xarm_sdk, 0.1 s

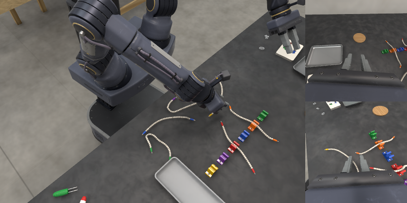R 518 -52 60, 33 60 -73, 88 -48 1, 23. L 617 242 147, 72 -27 -64, -35 -94 0, 27. Camera 640 -595 793, -35 44 -82, 79 61 -1
right.set_servo_cartesian([517.6, -51.6, 60.3, 179.6, -43.2, 61.8])
right.set_gripper_position(175)
left.set_servo_cartesian([617.1, 241.7, 147.1, -179.8, -49.9, -20.9])
left.set_gripper_position(205)

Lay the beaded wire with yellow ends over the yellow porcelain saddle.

right.set_servo_cartesian([512.8, -56.1, 58.6, 180.0, -42.7, 71.0])
right.set_gripper_position(198)
left.set_servo_cartesian([617.1, 242.0, 147.0, -179.7, -49.8, -20.9])
